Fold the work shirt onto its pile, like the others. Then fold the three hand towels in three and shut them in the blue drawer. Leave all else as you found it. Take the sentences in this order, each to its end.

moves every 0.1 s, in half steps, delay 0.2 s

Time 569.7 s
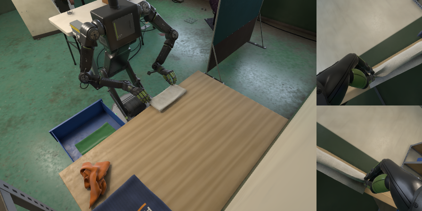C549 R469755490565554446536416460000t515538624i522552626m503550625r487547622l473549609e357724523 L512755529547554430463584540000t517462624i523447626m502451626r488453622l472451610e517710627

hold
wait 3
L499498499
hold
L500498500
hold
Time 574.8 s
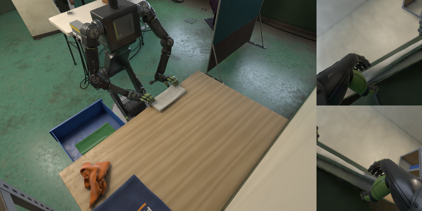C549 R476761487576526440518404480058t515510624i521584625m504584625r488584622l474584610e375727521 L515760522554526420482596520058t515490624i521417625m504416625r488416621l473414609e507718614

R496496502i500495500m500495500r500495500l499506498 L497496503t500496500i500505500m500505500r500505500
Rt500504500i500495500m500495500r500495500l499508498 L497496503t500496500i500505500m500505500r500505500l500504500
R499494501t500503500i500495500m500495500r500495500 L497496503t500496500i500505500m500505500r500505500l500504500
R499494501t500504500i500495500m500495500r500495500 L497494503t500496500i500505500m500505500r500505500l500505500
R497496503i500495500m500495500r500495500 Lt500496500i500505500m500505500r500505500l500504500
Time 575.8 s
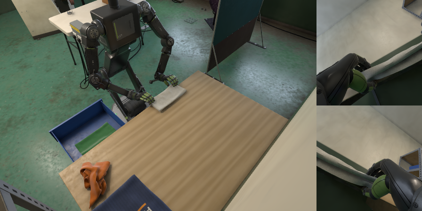C549 R476759487576526440518404480033t515521624i521569625m504569625r488569622l473591609e374727521 L515759523554526420482596520032t516478624i521432625m504431625r488431621l473428609e507717615

R497496503t500498500i500495500m500495500r500495500 Lt500496500i500505500m500505500r500505500l500505500
R499496501i500495500m500495500r500495500 L497494503t500495500i500505500m500505500r500505500l500505500
R497496500i500494500m500495500r500495500 Lt500495500i500506500m500506500r500505500l500505500
R496494502i500494500m500494500r500494500 L497496503t500495500i500506500m500506500r500505500l500505500
Ri500494499m500494499r500494500 L497496503t500495500i500507499m500506499r500505500l500505500
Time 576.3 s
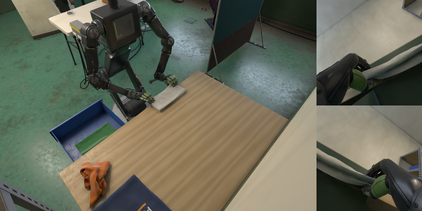C549 R476759488576526440518404480025t515522624i521562626m504562626r488562622l473591609e373726521 L514758523554526420482596520020t515473624i521438626m504438626r488438622l472435609e508717616

R497496503i500493499m500494499r500494499 L497496503t500495500i500508499m500507499r500506500l500505500
Ri500494499m500494499r500494499 Lt500494500i500508499m500507499r500506500l500506500
R497498503i500495500m500494500r500494499 L499496501t500493500i500508499m500507499r500506499l500506500
R497498503i500495499m500494499r500495500 Lt500497499m500509498r500507499l500506500
R499498501501500501500i500494499m500494499r500494500 L499498501t501483495i499511496m501508496r500507499l501506500
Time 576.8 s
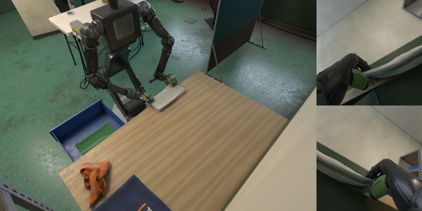C549 R475758488576526440518404480019t515521624i521554626m504556626r488555622l472591609e372726520 L514758524554526420482596520011t515469625i521444627m504443627r487445622l472443609e508717616

Ri500494499m500493499 L499500501t503469488i498518493m501512494
Rt500509499i499496498m500496498 Lt504459482i497523490m501514493
Rt501523495i498489495m500493496r500497499l500499500 Lm501514493r502507497
Rt503534489i498484492m501489494l500498501
Rt503533488i498482491m501488494
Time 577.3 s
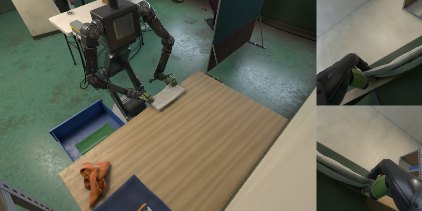C549 R475757488575526440518404480014t516521624i521549625m504551627r487550623l472591609e372726520 L514757524554526420482597519006t516466625i523447627m503445627r486449623l473451610e508717616

Rl500498501 Lt504462482m502514493
Ri498480490m501488494
Rt503529488i497479490m503487494l501500500
hold
Rt503529488
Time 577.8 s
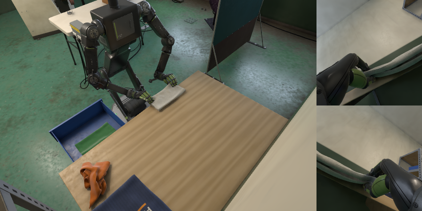C549 R475757488576526440517404480003t516532623i522550626m502550626r487549622l472588610e372726520 L514757524554526420482597519005t516466625i522447626m506445627r487451623l473452609e508717617

Rt503530488
hold
R500500500t503530487 L499494499501500501500
R500492500503498503500 L499486499503500503500
R500480500506498505500t503530487 L499474499504500507500m498514493
R501470499507500507500 L501466499506500508500
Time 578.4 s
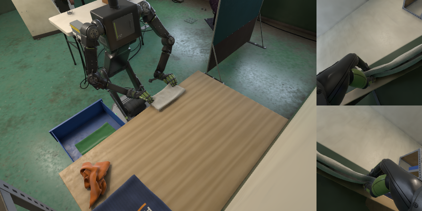C549 R475756488575526440518404480002t516532623i521550626m502549626r487548622l472589609e371726520 L514756524554527420482596520005t516466625i522447626m507445627r488453622l473452609e509716617

R503462497510500510500 L504460496510500510500
R503456494513500512500 L505456494512500511500
R505454494515500514500 L505454494513500512500
R507456493515500514500 L507456493515502514500e533468514
R508456491513500512500 L508456491515502514500
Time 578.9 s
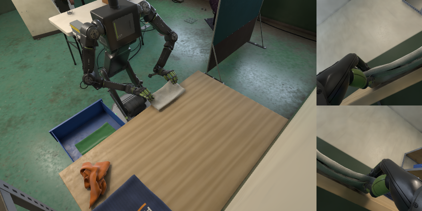C549 R476748487573539443527408471002t516532623i521550626m503547626r487547622l472589609e364724519 L515748523551539423473592529005t516466625i522447626m505446627r488455621l473452609e515711622

R507456490513500512500t503531487 L507456493513500512500
R505456491515500514500 L507456493513500512500
R505458494515500514500 L507456493515500514500
R505458494515500514500 L505458494515500514500
R507458493515500514500 L507458493515500514500
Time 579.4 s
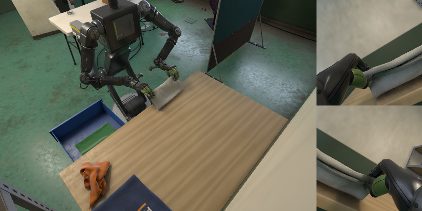C549 R478737485567555450538417459002t516531624i521550625m503547626r487547622l472589609e360723520 L517737521545555429462583541005t516467625i522447626m505447627r488455621l473452609e523704626

R508456491515500514500 L507458493515500514500e525468496
R507458493515500514500 L507456490515500514500
R507462493515500514500 L507460493515500514500i497522490
R505464494513500512500 L505462494513500512500
R504470496510500510500 L504470496510500510500
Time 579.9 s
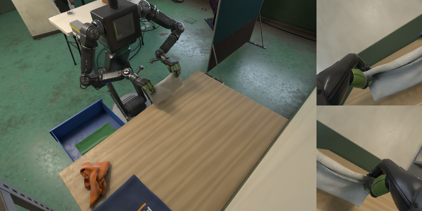C549 R480727482559569458547429449002t516531624i521549625m503547625r487547622l472589609e362722513 L519727518537569438452571551005t516467626i522448626m505447626r488455620l473452609e529696626

R501478499509500508500 L503478497507500507500
R500488500 L500486500t504460481
L499494501501500501500
L499498501
hold
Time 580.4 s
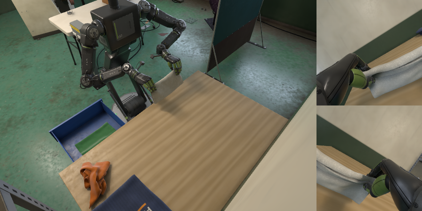C549 R481722482554576464552436444002t516531624i521549625m503547625r487547622l472589609e367719506 L520721518532576443448564556005t515467626i521448626m505447626r488456620l473452609e531691625

hold
hold
hold
hold
hold
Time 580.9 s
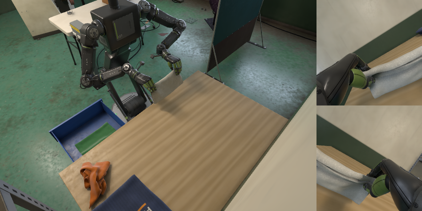C549 R481722482554576464552436444002t516531624i521549625m503547625r487547622l472589609e367719506 L520721518532576443448564556005t515467626i521448626m505447626r488456620l473452609e532691625

hold
hold
hold
hold
hold
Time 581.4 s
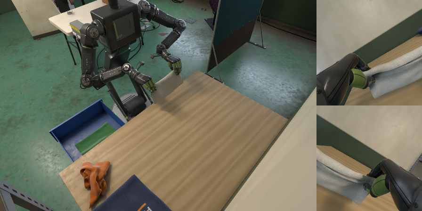C549 R481722482554576464552436443002t516531624i521549625m503547625r487547622l472589609e367719506 L520721518532576443448564556005t515467626i521448626m505447626r488456620l473452609e532691625

hold
B498497500
B492489500
B483477501
B475466501
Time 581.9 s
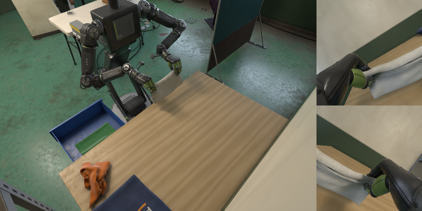C549 R481722482554576464552436444002t516531624i521549625m503547625r487547622l472589609e366719506 L519722517532576443448564556005t515467626i521448626m505447626r488456620l473452609e531691625

B470457501
B466452500
B466452501
B468455501
B472461501
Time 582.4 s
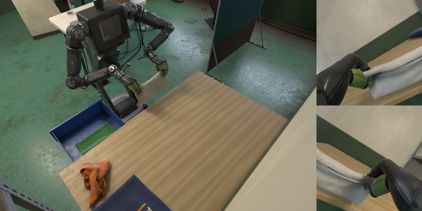C549 R454722478554576464552436444002t516531624i521549625m503547625r487547622l472589609e343718503 L492721514532576443448564556005t515467626i521448626m505447626r488456620l473452609e508692622

B478470500
B486481500
B495492500
B499494500
B500488500
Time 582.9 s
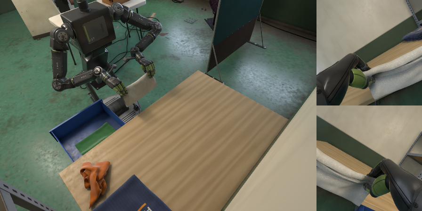C549 R434722476555576464552436444002t516531624i521549625m503547625r487547622l472589609e321719500 L472721512533576444448564556005t515467626i521448626m505447626r488456620l473452609e485691620

B499478500
B498469500
B497461500
B497454500
B497449500
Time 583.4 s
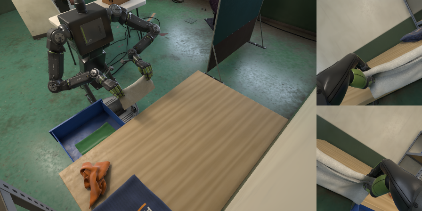C549 R427722469554576464552436444002t516531624i521549625m503547625r487547622l472589609e314719494 L466722506532576443447564556005t515467626i521448626m505447626r488456620l473452609e478692614

B497444500
B496440499
B496437499
B496435499
B496435500
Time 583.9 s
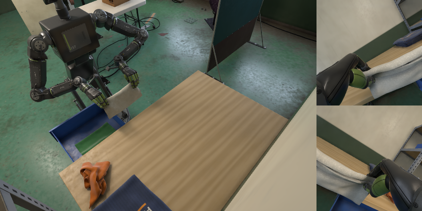C549 R404722451554576464552436444002t516531624i521549625m503547625r487547622l472589609e292719476 L443722487532576443447564556005t515467626i521448626m505447626r488456620l473452609e456691596

B496436500
B496439500
B497442499
L500498503 B497447499
B497453500
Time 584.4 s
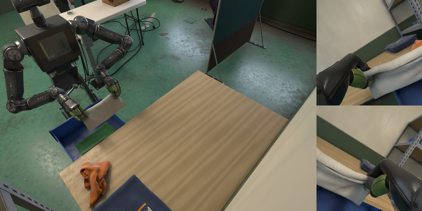C549 R377722428554576464552436444002t516531624i521549625m503547625r487547622l472589609e265719455 L415721464532576444448564556005t515467626i521448626m505447626r488456620l473452609e430691574

B497460500
B498467500
B499475500
B499484500
B499493500
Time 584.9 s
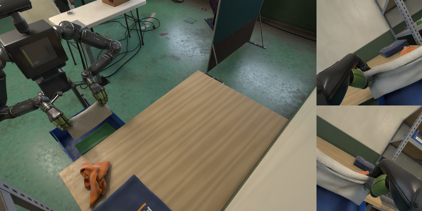C549 R359722414554576464552436443002t516531624i521549625m503547625r487547622l472589609e246719439 L398721450532576444448564556005t515467626i521448626m505447626r488456620l473452609e411691559

hold
hold
hold
hold
hold
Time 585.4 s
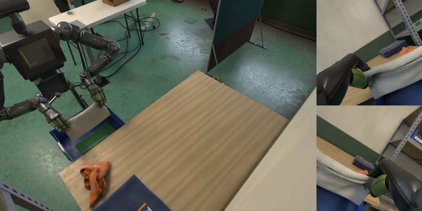C549 R358722413554576464552436444002t516531624i521549625m503547625r487547622l472589609e243719437 L396722449532576443448564556005t515467626i521448626m505447626r488456620l473452609e408691556

hold
hold
hold
hold
hold
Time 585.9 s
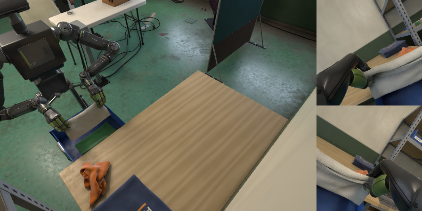C549 R357722413554576464552436444002t516531624i521549625m503547625r487547622l472589609e243719437 L396721449532576443448564556005t515467626i521448626m505447626r488456620l473452609e408691556

hold
R500504500 L500504500
R501510499501500501500 L501512499501500501500
R501518499 L501518499
R503522497503500503500 L503522497503500503500
R504526496503500503500 L504528496503500503500
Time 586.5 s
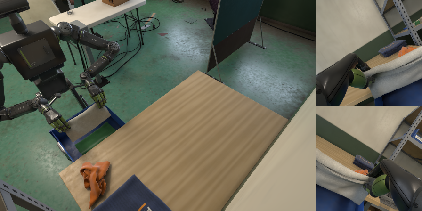C549 R358724412554576464552437443002t516531624i521549625m503547625r487547622l472589609e243719437 L396723448532576444447563557005t515467626i521448626m505448626r488456620l473452609e407692556

R505528494503500503500 L504530496503500503500
R504530496503500503500 L504530496503500503500
R504530496503500503500 L504530496503500503500
R503530494503500503500 L504530496503500503500e498504490
R503528494503500503500 L504530496504500504500
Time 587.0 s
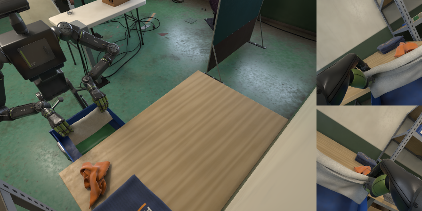C549 R359732411552579466554440441002t516531624i521549625m503547625r487547622l472589609e244720438 L398732447530579446446561558005t515467626i521448626m505448626r488456620l473452609e406694555

R504528496503500503500 L505530494
R504530496503500503500 L504530496503500503500
R504530496503500503500e507498496 L504530496504500504500
R505530494504500504500e508498494 L505530494504500504500
R505530491504500504500 L505530494504500504500
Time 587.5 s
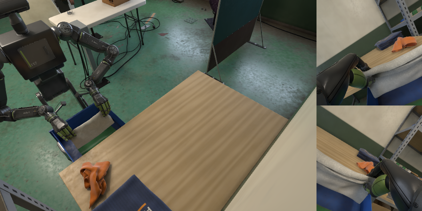C549 R361741409549581469556443440002t516531624i521549625m503547625r487547622l472589609e245721440 L399741445528581448444557560005t515467626i521448626m505448626r488456620l473452609e405696553

R504530493 L505530494
R503530494503500503500 L504530496503500503500
R503530497504500504500 L504530496504500504500
R503530497504500504500 L503530497504500504500e497504486
R503530497503500503500 L503530497504500504500
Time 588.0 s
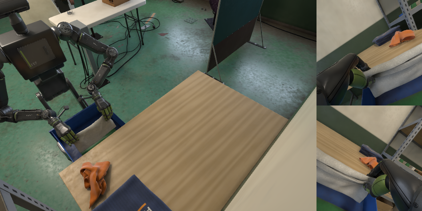C549 R362750407547584471558447438002t516531624i521549625m503547625r487547622l472589609e248721440 L401750444525583451443554562005t515467626i521448626m505448626r488456620l473452609e403699551

R503532497503500503500 L501530499
R501532499504500504500 L501532499503500503500
R500530500 L500532500504500504500
R497530500503500503500 L500530500504500504500
R496532502504500504500 L497530503504500504500
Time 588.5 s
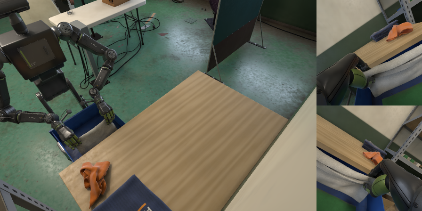C549 R363759407544586474559451436002t516531624i521549625m503546625r487547622l472589609e250723441 L402759443522586454441550564005t515467626i521448626m505448626r488456620l473452609e401701549

R493530504e504500501 L495530506
R490528510503500503500t503532486m502491495 L490528510503500503500
R488526513503500503500 L488526513504500504500
R484522518504500504500 L484522518504500504500e497504500
R482520519504500504500 L481520520503500503500e499502501
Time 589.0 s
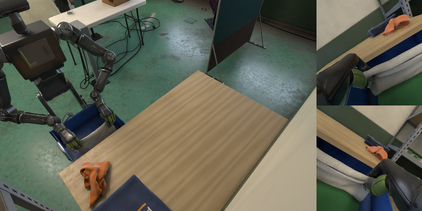C549 R362768408542588477561454435002t516531624i521549625m504547625r487547622l472589609e251723443 L400768444520588456440546565005t515468626i521448626m505448626r488456620l473452609e399704548

R481518520504500504500 L481518520503500503500e496504504
R481518520 L481518520504500504500
R479518519503500503500 L481518520504500504500
R481518520504500504500 L481518520504500504500
R481518520504500504500 L481518520504500504500
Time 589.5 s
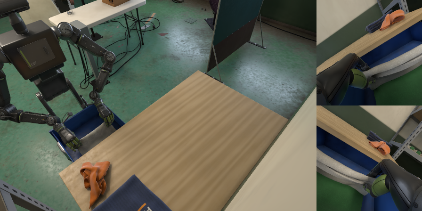C549 R357774413539590480562458433002t516531624i521549625m506547625r487547622l472589609e248724446 L396774449517590459438542567005t515468626i521448626m505448626r488456620l473452609e397705549

R481518520504500504500 L481518520504500504500
R479520519504500504500 L482518519504500504500
R482520519504500504500 L482518519504500504500
R484518518504500504500 L482520519507500504500
R484516518504500504500 L485518516506500503500
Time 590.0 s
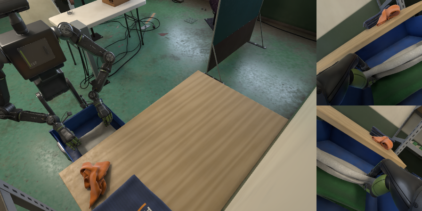C549 R352779418535592484563463432002t516531624i521549625m506547625r487547622l472589609e245725449 L391779454514592463437537568005t515468626i521448626m505448626r488456620l473452609e396707552

R486514512504500504500 L488512513503500503500
R490510507 L490508510503500503500
R495504506 L495504506
hold
hold
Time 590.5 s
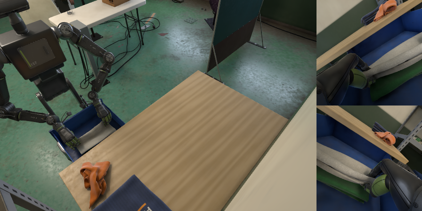C549 R349783422533594487564468431002t516531624i521549625m506547625r487547622l472589609e243725451 L388783458511593466436533569005t515468626i521448626m505448626r488456620l473452609e394709553

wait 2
R496502502501500501500 L497502503501500501500
R494506503 L496506504502498504500
R494510503501500501500 L494510503e503500494
R496510504503500503500 L494508503503500503500
R496508504 L496508504
R494506503501500501500 L496508504503500503500
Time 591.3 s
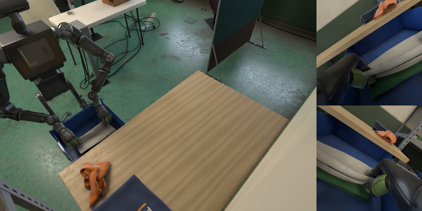C549 R348785422532594487564468430002t516531624i521549625m506547625r487547622l472589609e243725451 L387785458510594467435531569005t515468626i521448626m505448626r488456620l473452609e394709552

R497506503
R499502501
hold
hold
Rt502528489i498485493m499494496r500503500 L499500501t504464484i498517492m500508496r499497501l499497500
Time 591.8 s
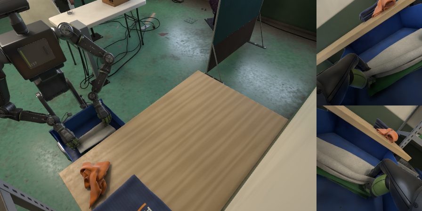C549 R348787423531594488565470430002t516531624i521549625m506547625r487547622l472589609e243726451 L386787459509595469435529570005t515468626i521448626m505448626r488456620l473452609e394709552

Rt500511497i500503500m498509500r499515502l500498500 L499500501500502500500t501484494i500497500m499493499r498485503l497489502
Rt499490500i500525502m498528501r498526501l500495500 Lt499510499i499479500m499479501r499467503l498475502
R499496501t499482501i500531501m499527501r500526501l500495500 L499498501t499520499i498475500m500476500r500468502l499472500
Rt499478501i499525499m500520500r499519499 L499496501t500524499i498479498m501481499r501479499l502481499
R499496501t500488501i499513498m500512499r500509499 Lt500515499i499487498m501488498r501491498l502493499
R499496501i500503499m500506499r501505499e500494489 L500494500t500504499i500495499m500495499l502494499
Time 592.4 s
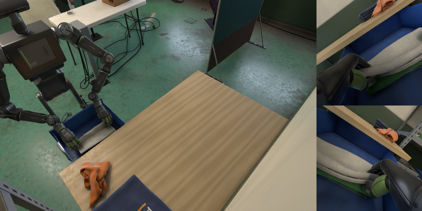C549 R348787423531594489565470430029t515524624i521569627m504569626r486570623l472584610e243726451 L386787459508595468435529570028t515474625i521432627m504430626r487428623l470429612e394709552

R499494501t500501500e498494487
Re498498493 L499494501t500499501
R499494501 L499492501l500499499
R499490501 L499490501
R499490501 L499490501
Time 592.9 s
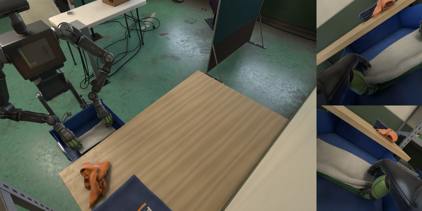C549 R348786423531594489565470430052t515513625i521581626m504580625r487580622l472583610e243725450 L386786459508595469435529570053t515487624i521419625m504419625r488419622l473417610e394709552

R500490500 L500492500
R500490500 L500490500
R500486500500498500500 L499486499
R499484501 L497484500
R500482500 L500480500
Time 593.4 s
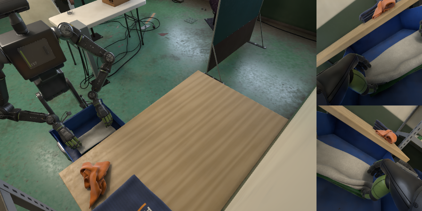C549 R348784423531594489565470430052t515513625i521580626m504580625r487581622l472583610e242725449 L386784459508595469435529570053t515487625i521419625m504419625r488419622l473417609e395708553

R499480499 L500478500
R500472500 L500474500
R499468501 L500470500
R500464500 L500464500
R500462500 L499460499e516482501
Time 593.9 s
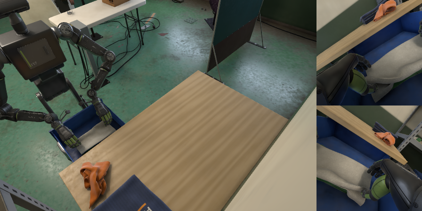C549 R348779423531594489565470430052t515513625i521580626m504580625r487581622l472583610e241724447 L386779459508595468435529570053t515487625i521419625m504419625r488419622l473417609e397706554

R500458500 L500458500e516480501
R501456499 L501456499e514482502
R501456499 L501456499e514482502
R501458499 L500458500
R500464500 L500464500
